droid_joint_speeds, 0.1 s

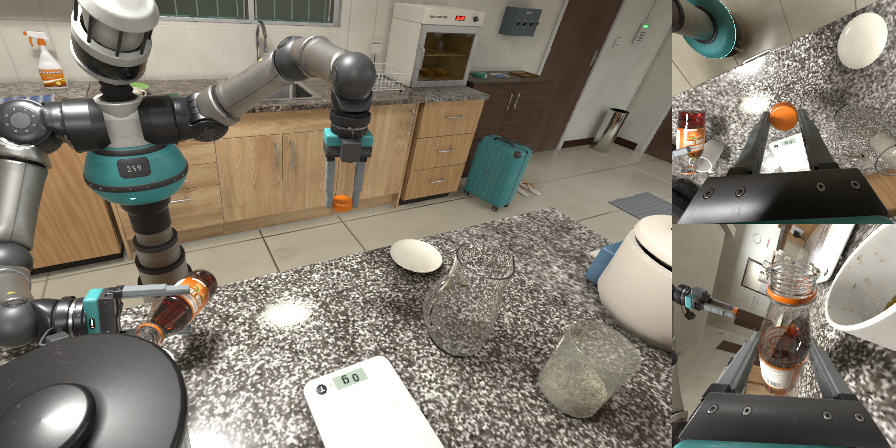R joints 38 18 -26 82 -77 63 7, 491 55 112, 14 98 -12, 28 -15 -95, 64. L joints -36 137 31 67 129 -91 -12, 443 368 246, 1 1 -100, 29 96 1, 39. Torso joints 219. Camera 966 82 599, -73 39 -57, 42 90 8

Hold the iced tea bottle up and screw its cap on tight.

[0.03, 0.08, -0.11, 0.31, -0.33, -0.12, -0.16, 0.28, -0.01, -0.03, 0.25, -0.03, -0.09, -0.17, 0.80, 0.59, 0.003]
